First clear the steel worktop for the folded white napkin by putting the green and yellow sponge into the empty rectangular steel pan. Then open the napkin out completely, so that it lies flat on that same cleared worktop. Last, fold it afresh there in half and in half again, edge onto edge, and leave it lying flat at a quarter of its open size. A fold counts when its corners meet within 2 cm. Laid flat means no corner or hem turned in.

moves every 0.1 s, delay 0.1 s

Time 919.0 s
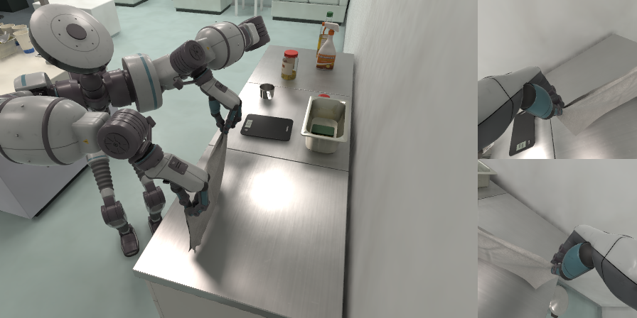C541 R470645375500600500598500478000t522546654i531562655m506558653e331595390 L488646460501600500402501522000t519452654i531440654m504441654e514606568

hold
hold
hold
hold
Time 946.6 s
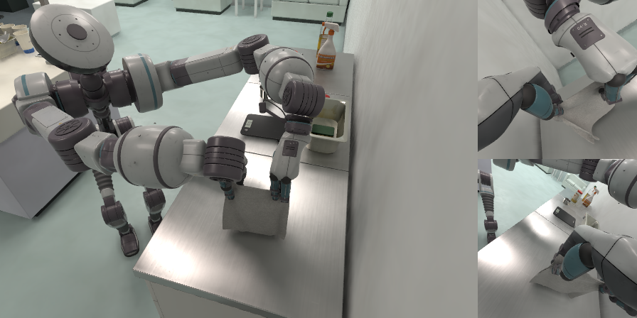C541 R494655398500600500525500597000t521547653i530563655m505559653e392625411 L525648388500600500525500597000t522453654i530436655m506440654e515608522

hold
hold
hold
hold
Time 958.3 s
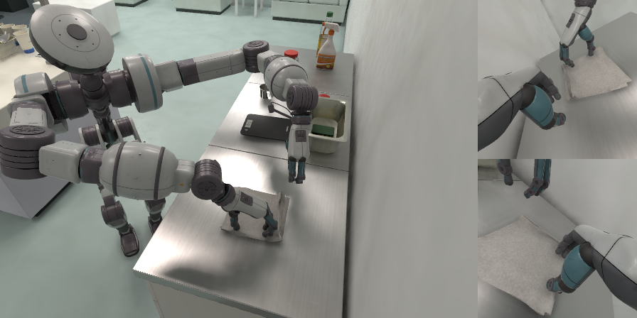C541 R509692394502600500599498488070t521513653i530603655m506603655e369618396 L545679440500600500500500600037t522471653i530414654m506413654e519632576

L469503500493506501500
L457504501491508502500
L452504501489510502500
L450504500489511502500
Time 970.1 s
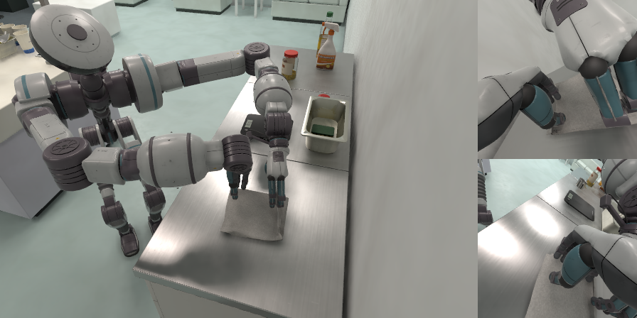C541 R498689431496599487525514596036t521530653i530586654m506586654e387636404 L528689421501595469498532595036t521470653i530414654m506413654e519635576

R501505506 L519494500
R500506502 L517503499
R500506500 L510508499
R500505500 L504509500
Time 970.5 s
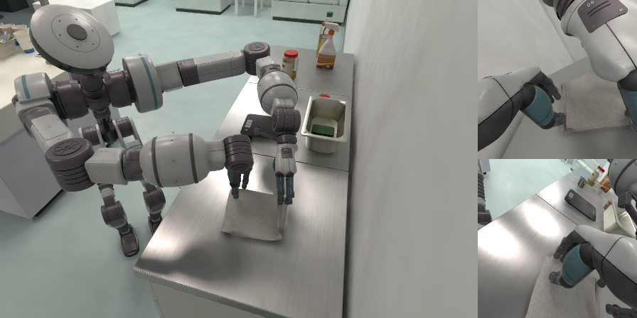C541 R499691433497599487525514596036t521530653i530586654m506586654e388637405 L534687421500595469498531595036t521470653i530414654m506413654e519634575

R500504501 L501509500
R500504501 L500510500
R500505500 L500510500
hold
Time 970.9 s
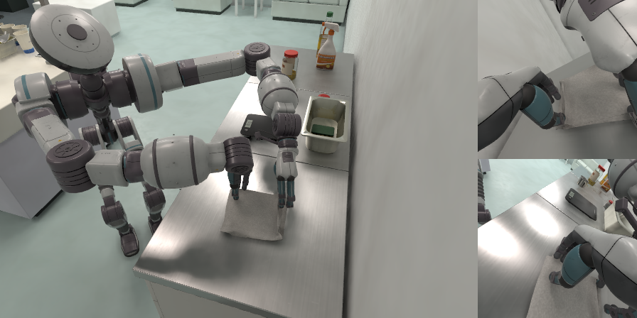C541 R499693433497599487525514596036t521530653i530586654m506586654e388638405 L535691421500595469498531595036t521470653i530414654m506413654e520635575

L500502500
Rm500501501
Ri500501501
hold
Lt500501500
hold
L501501499
Ri500501500m500501500 Lt501501500
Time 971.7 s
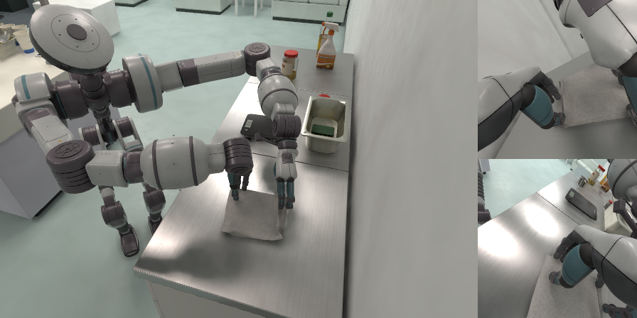C541 R498693433497599487525513596036t521530653i530586655m506586655e388639405 L535692421501595469498531595036t521470653i530414654m506413654e520635574

L500501500
hold
hold
L502502499
L504502499t500501500
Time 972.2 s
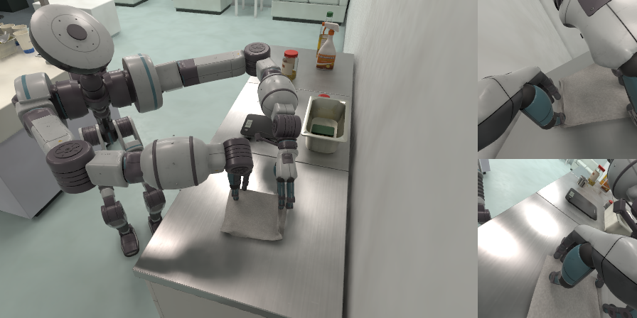C541 R498693433497599487525513596036t521530653i530586655m506586654e388639405 L535692421501595469498531595036t522470653i530414654m506413654e520635574

L505502499
Ri500501500 L505502498
L506502498
Rm500501501 L506502498t498502500
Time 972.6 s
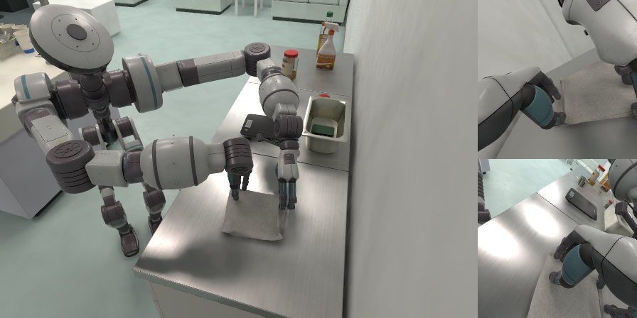C541 R498693433497599487525513596036t521530653i530586655m506586654e388639405 L537692420500595469498531595036t523470653i530414654m506413654e520635574

Ri500502500e499497500 L506502498t497502500
L506502499
Lt496502500
hold
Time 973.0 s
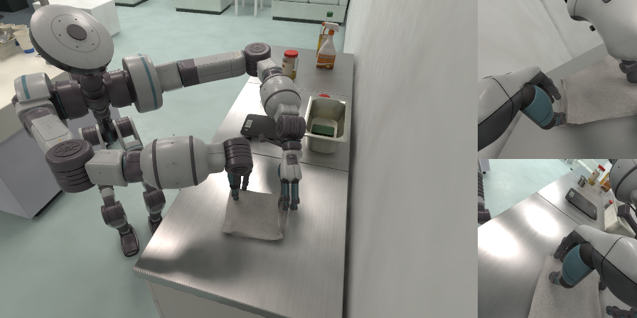C541 R498693433497599487525514596037t521530653i530587655m506586655e387638405 L539692420500595469498531595035t522469653i530414654m506413654e520635572

hold
Ri500500499m500501500 L501498500t497503501
Ri500499500 L500495500
L496495501
L493497502
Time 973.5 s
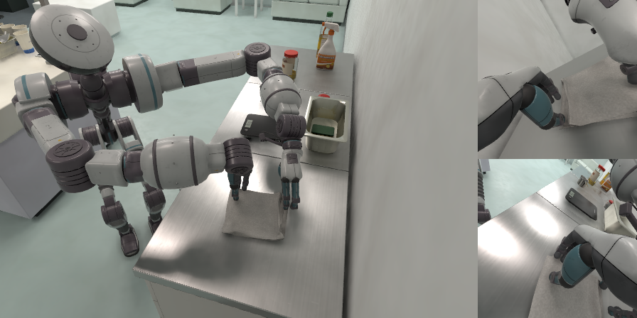C541 R499693433497599487525513596036t521530653i530587654m506586654e387638405 L539691420501595469498531595038t519472654i530414654m506413654e520635573

L492499502t502498499
L492500502
L492501501
L492502501t501500500
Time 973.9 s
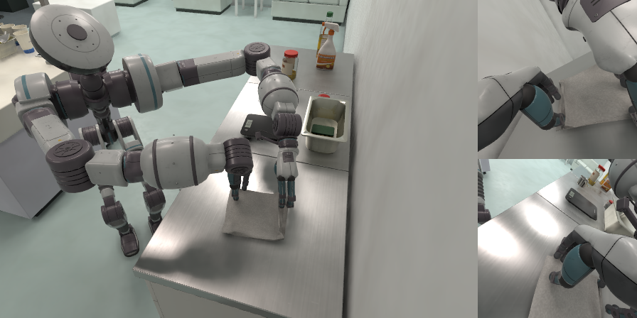C541 R498693433497599487525513596036t521530653i530586655m506586654e387638405 L535691421501595469498531595036t521471653i530414654m506413654e520635574

L491502501
L492502502
L492501502
L492501501
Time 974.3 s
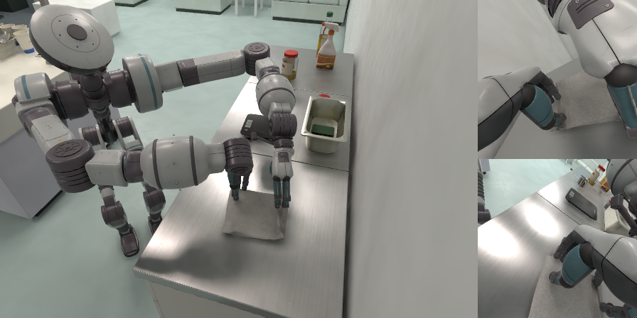C541 R498693433497599487525513596036t521530653i530586655m506586654e387638405 L531692422501595469498531595037t521471653i530414654m506413654e519635576

L492501501
L492502502
L492502502
L493502502
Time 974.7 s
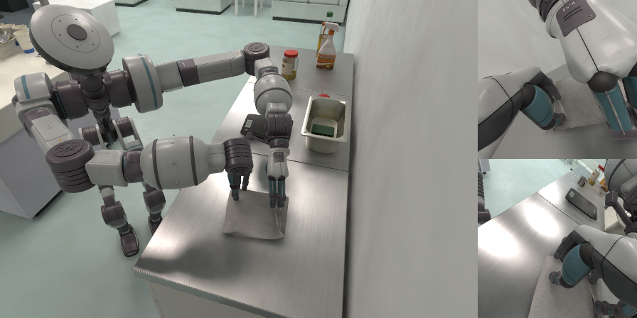C541 R498693433497599487525513596036t521530653i530586655m506587654e387638405 L528692422501595469498531595037t521471653i530414654m506413654e519636577

hold
Ri500499500 L498501500
Rm500500501
hold
Lt501500501
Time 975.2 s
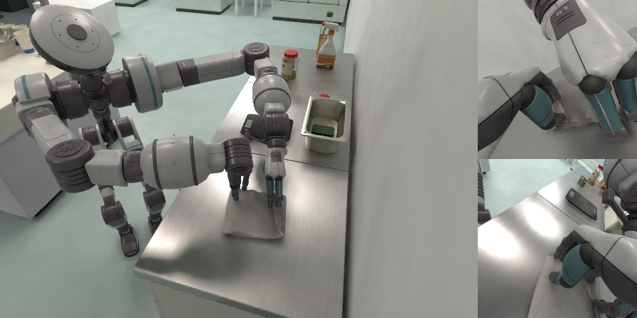C541 R498693433497599487525513596035t521530653i530585654m506586655e387638405 L526692423501595469498531595036t521470653i530414654m506413654e519636577

Ri500501500
hold
L503502499
Rm500502500 L506503498e501503499
L507503498
L508502499
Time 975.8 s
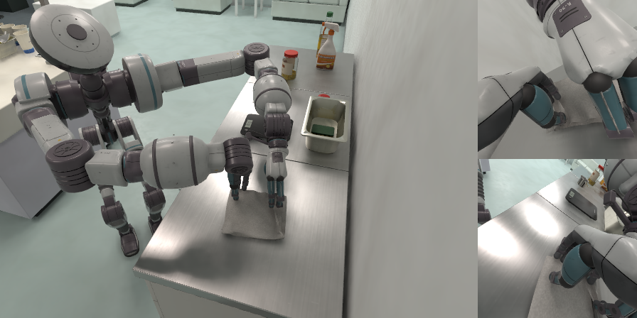C541 R498693433497599487525514596036t521530653i530586654m506586655e387638405 L528692422501595469498531595035t522469654i530414654m506413654e519636577

L509502499t499502500
Rm500501501 L509502498t499503500
L509502498t498503500
L509502498t498503500
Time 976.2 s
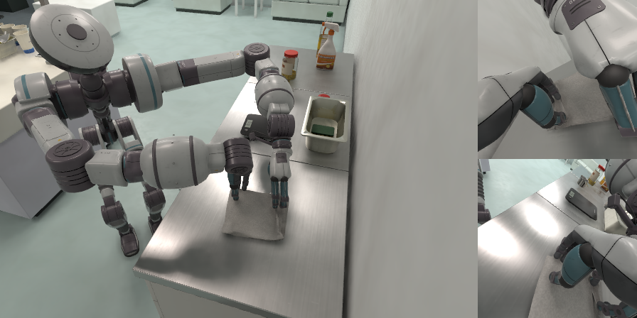C541 R498693433497599487525513596036t521530653i530586654m506586654e387638405 L531692422500595469498531595035t523469653i530414654m506413654e519636576

L509502499t498503500
L509502499t497503500
L510502498t497503500
L509502498
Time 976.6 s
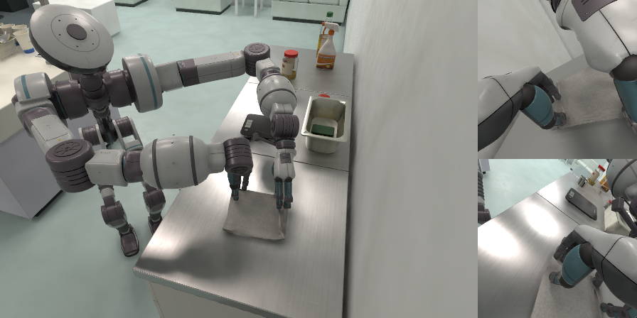C541 R498693433497599487525513596036t521530653i530586654m506586655e387638405 L534692421500595469498531595036t523470653i530414654m506413654e520636575

L505502499t497502500
hold
hold
hold
R500494499
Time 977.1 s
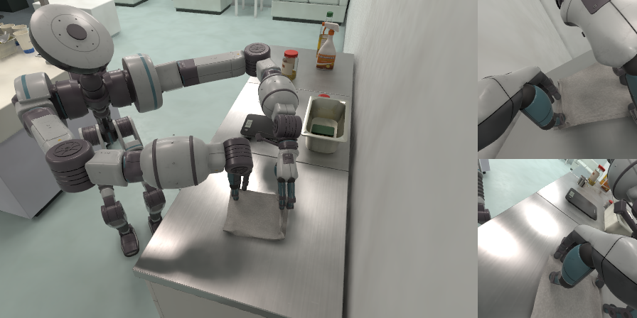C541 R498693433497599487525513596036t521530653i530586654m506586655e387638405 L536692421500595469498531595037t520471653i530414654m506413654e520636574

R500488498m500502500 Lt499502500
R499486491m500501500 Lt500502501
R496488484m500499499
R495490481
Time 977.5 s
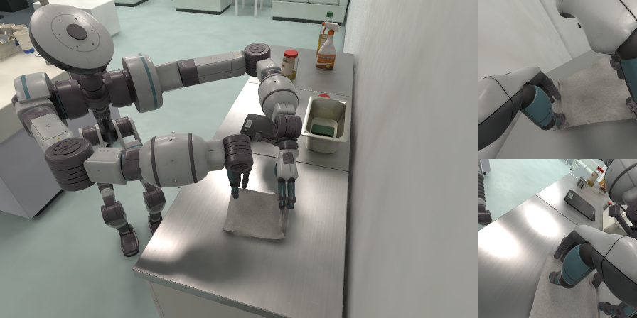C541 R498689432497599487525514596037t521530653i530586654m506588655e387636405 L536692421500595469498531595037t520471653i530414654m506413654e520636574

R496492482e497493498
R498495489 Lt501502500
L501502500
hold
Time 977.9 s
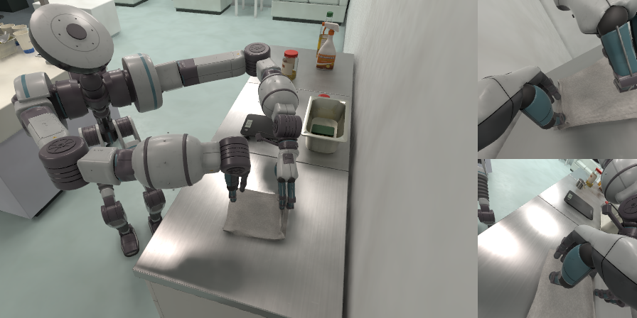C541 R496685425497599487525513596036t521530653i530586654m506586654e385634403 L536692421501595469498531595036t520471653i530414654m506413654e520635574

hold
R503503507499500497500 L500495500
R506505514498499494500 L498489501
R506506518498499492500 L494486500t501500500
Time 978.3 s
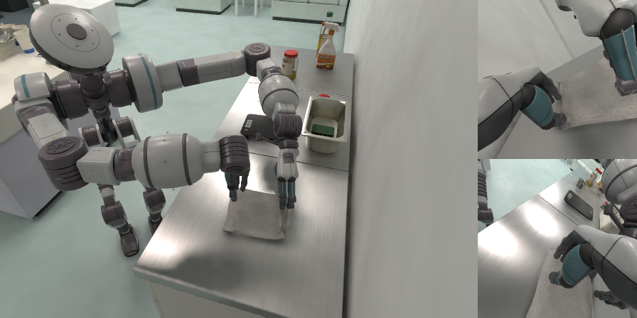C541 R497686427499599486525514596036t521530653i530586654m506586654e385634403 L536691421501595469498531595037t521472653i530414654m506413654e520635574

R506506518498499492500 L490488499t500499500
R504507513499499494500 L485492498
R503508507499499496500 L483498498
R502509503 L484504497t500499500
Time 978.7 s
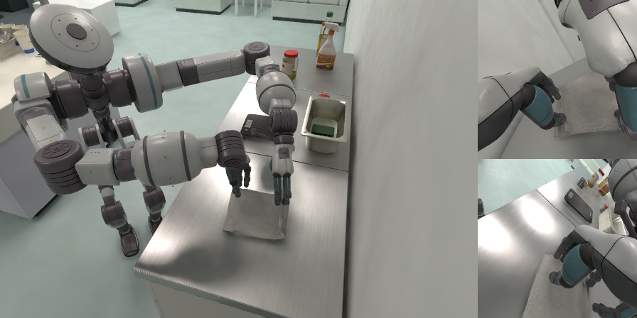C541 R500689433509598483525514596036t521530653i530586654m506586654e383636401 L531687421501595469498531595037t521471653i530414654m506413654e519634575

R501508501e499503499 L486507496
R500508500e498501499 L491509496
R499507500 L497509497
L500505498
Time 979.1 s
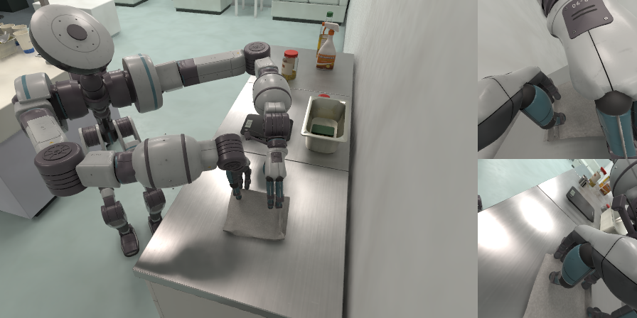C541 R501693433510598483525514596036t521530653i530586654m506586654e382637401 L526690419501595469498531595036t521470653i530414654m506413654e520634574

R500502500
hold
L500501500
L501500500
L505494502
L510488504
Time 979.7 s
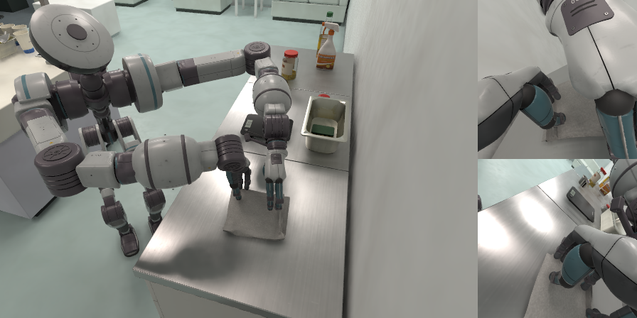C541 R500693434510598483525514596036t521530653i530586654m506586654e382638401 L526691419501595469498531595036t521470653i530414654m506413654e520634574

L516491504
L519497503
Ri501502501 L517502502
L512505501
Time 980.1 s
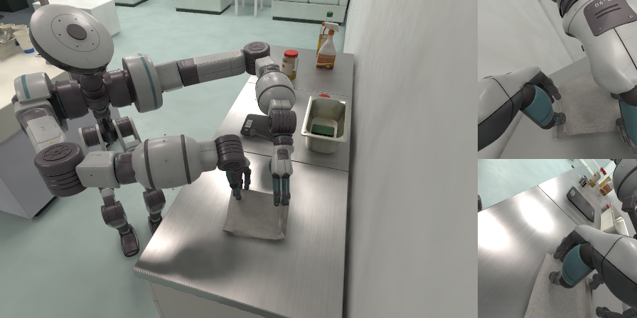C541 R500693434510598483525514596036t521530653i530586654m506586654e382638401 L532687420501595469498531595036t521470653i530414654m506413654e520634575

L507508501
L503509500
L501509500
L500508500
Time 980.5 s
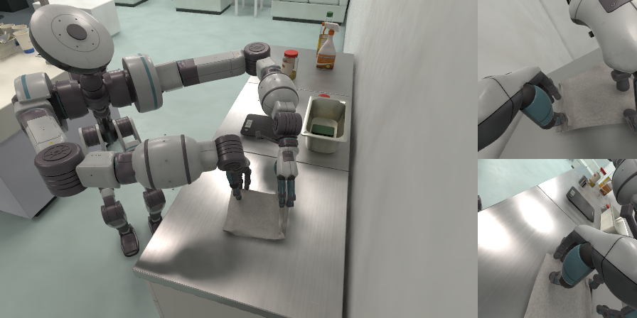C541 R500693434511598483525514596036t521530653i530586655m506586654e382638401 L535690421500595469498531595036t521470653i530414654m506413654e520635574

L502505500
L503502499
Ri500503500 L504501499
L504501499
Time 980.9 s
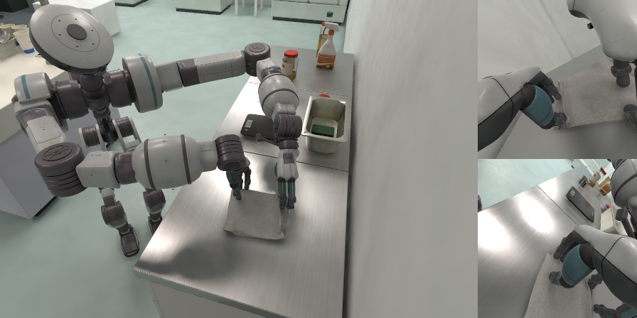C541 R500693434511598483525514596036t521530653i530586655m506586654e382638401 L536692421501595469498531595036t522470653i530414654m506413654e520635574

L504501499
L504501499
L504501499t499501500
L504501499
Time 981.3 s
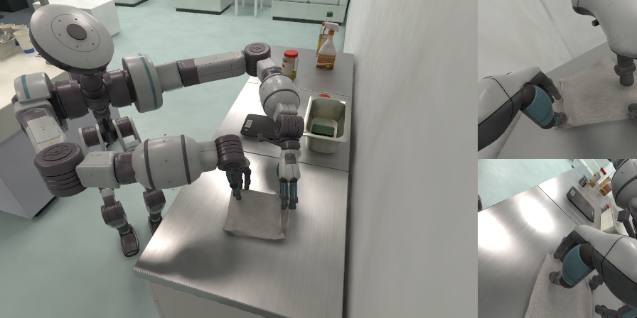C541 R500693433510598483525514596036t521530653i530586654m506586654e382638401 L538692420501595469498531595036t522470653i530414654m506413654e520635573

Ri500502501 L504501499
L504500499t499501500
L503500499
Ri500503501 Lt499501500
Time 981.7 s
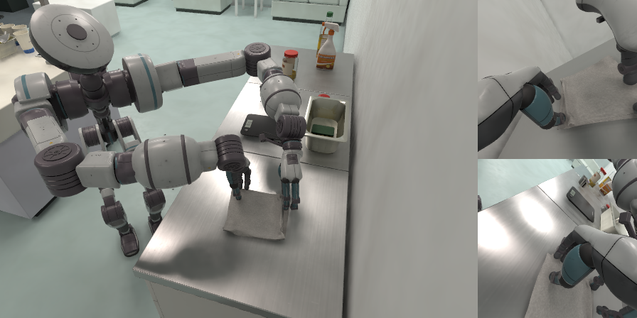C541 R500693434510598483525514596036t521530653i530586655m506586654e382638401 L539692420500595469498531595036t522470653i530414654m506413654e520635573

hold
hold
L498496500
L495493501
L493495501
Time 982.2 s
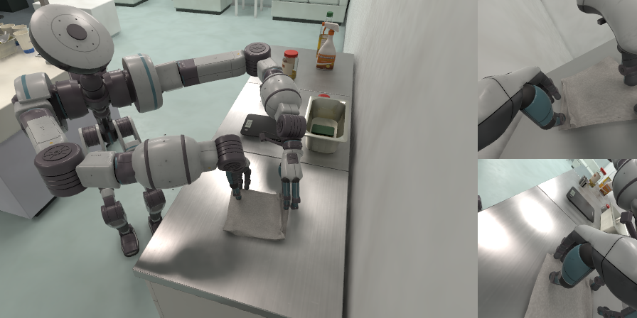C541 R500693434510598483525514596036t521530653i530586655m506586654e382638401 L539691420501595469498531595037t521471653i530414654m506413654e520634573

L493501501t501500500
Ri500503500 L495506500
L499507500
L502505499
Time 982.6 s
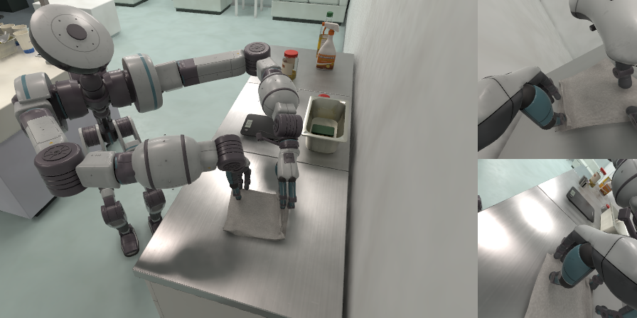C541 R500693433510598483525514596036t521530653i530586655m506586654e382638401 L536692420501595469498531595037t521471653i530414654m506413654e520635574

L504502499
L505501499
L506501499t499500500
L506501499
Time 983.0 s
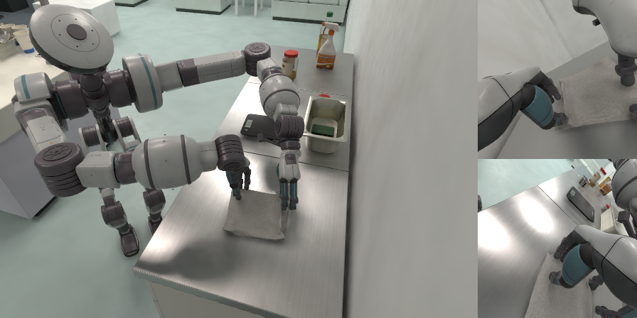C541 R500693433510598483525514596036t521530653i530586654m506586654e382638401 L538692420501595469498531595036t522470653i530414654m506413654e520635573

L505501498
L505500498
L505500499
L504501500
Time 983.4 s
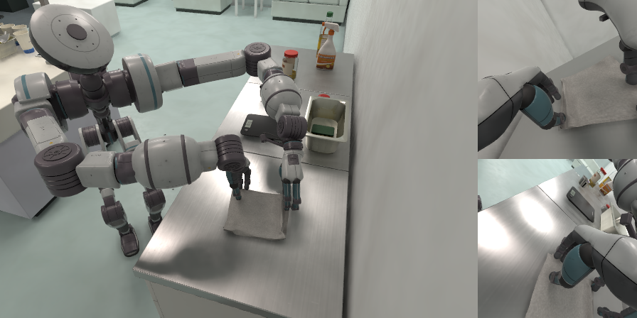C541 R500693433510598483525514596036t521530653i530586654m506586654e382638401 L540692419501595469498531595036t522470653i530414654m506413654e520634572

Ri501503501 Lt499500500
hold
hold
L500492500
R500501500 L498483500e499499504
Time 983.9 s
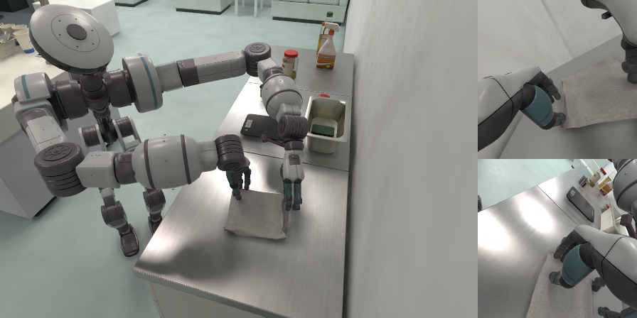C541 R500693433510598483525514596036t521530653i530587655m506586654e382638401 L540692419500595469498531595036t522470653i530414654m506413654e520634572

R500493499500500501500 L491483503e499503506
R499486496500501502500i500502500 L483488507e498504510
R497484487501501505500i500499499 L478493509t501500500
R494488478502501507500i499498499 L476495510
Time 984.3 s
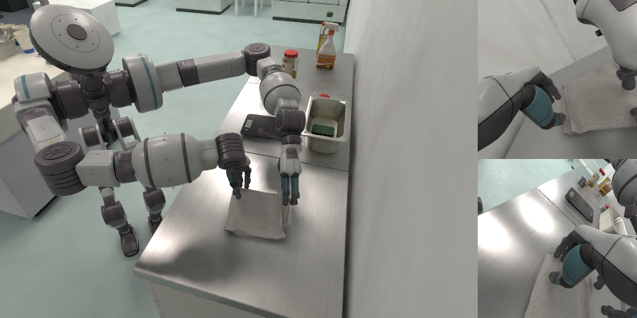C541 R500690433509598483525514596037t521530653i530589655m506586654e383636401 L537686421501595469498531595036t521470653i530414654m506413654e520635575

R494491474502501508500i499498500 L478498509
R495493476502501507500 L481499507
R497496487501500505500i500499500 L488499504
R498499496
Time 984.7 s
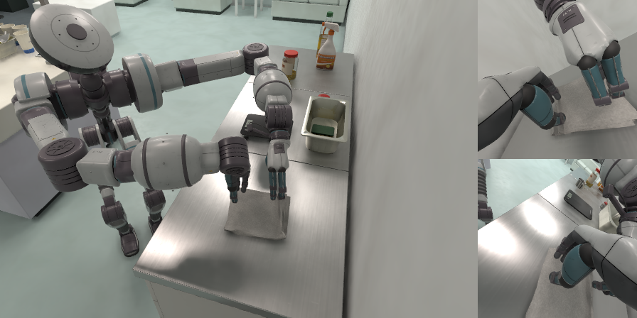C541 R497685423499599487525513596036t521530653i529587655m506586654e385635403 L527685425501595468498532595036t522470653i530414654m506413654e518637580

R500500500
hold
R500500497
R497499486499501497500e491496493
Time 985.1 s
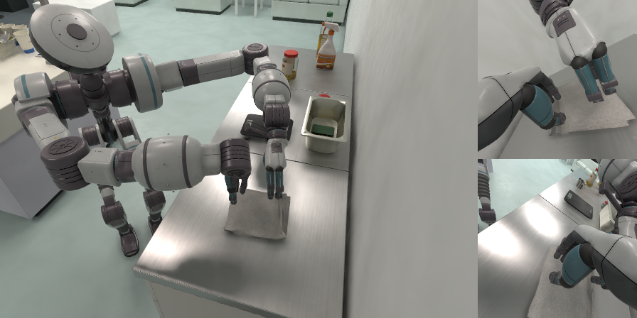C541 R497685422497599487525514596036t521530653i530586655m506586654e386635404 L526684425501595469498531595036t522470653i530414654m506413654e518637580

R493499473498502493500
R490498463497502492500
R490498460498501491500
R491498460498501491500e475502483
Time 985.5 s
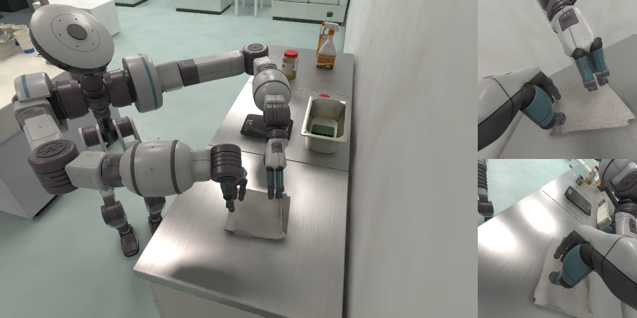C541 R495685412504599484528514595036t521530653i530586655m506586654e379635399 L526684425501595469498531595036t522470653i530414654m506413654e518637581

R491500460497501491500e475501484 L500501500
R492499465497501492500
R493499473498501494500
R496499485
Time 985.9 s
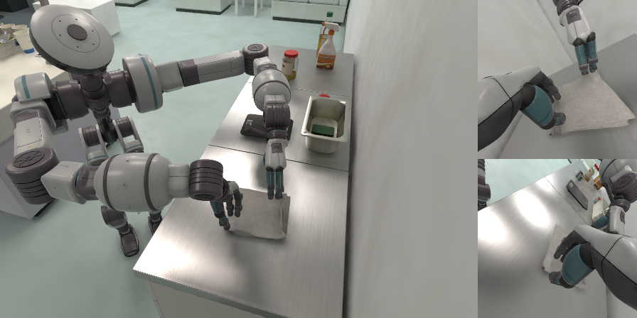C541 R491684395516597480531514594036t521530653i530586655m506586654e369636392 L526685425501595469498531595036t522470653i530414654m506413654e518638581

hold
L501500501
hold
R501500502 L500500500
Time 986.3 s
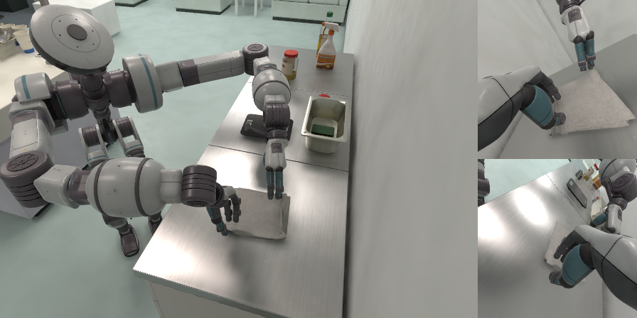C541 R491684391519596480532514594036t521530653i530586655m506586654e367637391 L526685425501595469498531595036t522470653i530414654m506413654e518637580

R504501514500500501500 L501503499
R507502528501499502500e507496505 L502507500
R510503538501498502500 L503508500
R510503540501498502500 L503508500
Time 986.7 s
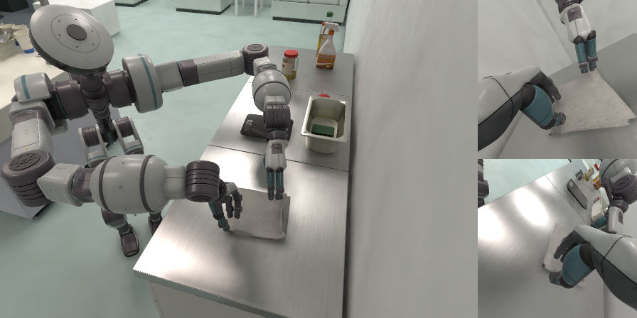C541 R492684397517596480531514594036t521530653i530586655m506586654e368636392 L527686425501595469498531595036t522470653i530414654m506413654e518637580

R510504541501499503500 L502507500
R510503540501499503500e516497510 L501506500
R510503541501498503500e516496511 L501505500
R510503540501498502500e517497511 L500504500
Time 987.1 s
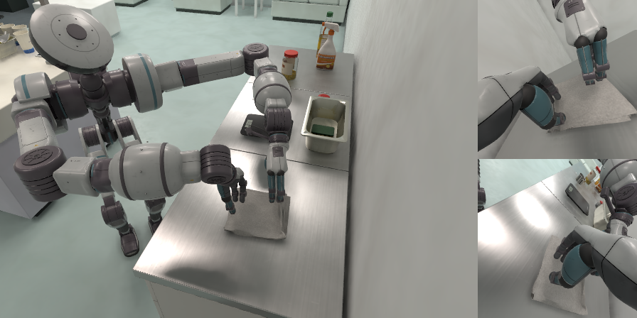C541 R496686414514597481529514595036t521530653i530586655m506586654e375635395 L528689425501595469498531595036t522470653i530414654m506413654e518637580

R509503537501499502500 L500503500
R508503533501499502500 L500503500
R506505523 L500503500
R504508514 L500503500
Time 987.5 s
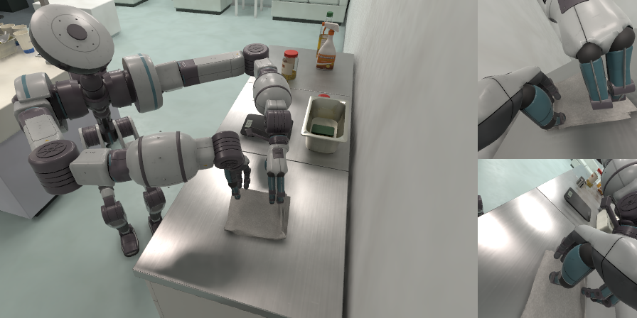C541 R500687431511598483526514596036t521530653i530586655m506586654e381635400 L528690425501595469498531595036t522470653i530414654m506413654e518638580

R501509505 L500503500
R500510502 L500503500
R500510500 L500503500
R500510500 L500503500
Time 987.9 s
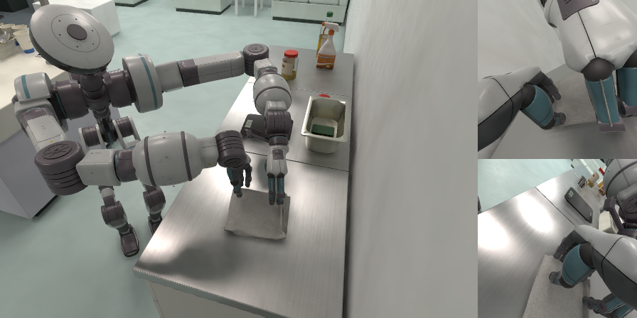C541 R501691434511598483526514596036t521530653i530586655m506586654e383637401 L528692425501595469498531595036t522470653i530414654m506413654e519638580

R500506500500500501500e501500501
Re500497501
Lt500501500
hold
